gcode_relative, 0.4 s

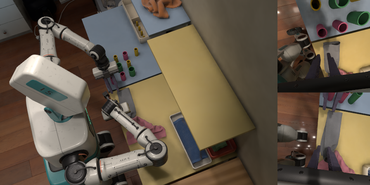R 289 65 75, 16 23 -96, 99 -7 14, 24. L 301 230 67, 7 -38 -92, 99 -6 10, 25. Base. Camera 267 -600 1515, 9 46 -88, 93 -35 -9

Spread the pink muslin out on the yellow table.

T1 G91 G1 X0.4 Y-1.9 Z0.7 A-0.1 B0.3 C-0.2 S24.1
T2 G91 G1 X0.3 Y-0.9 Z0.9
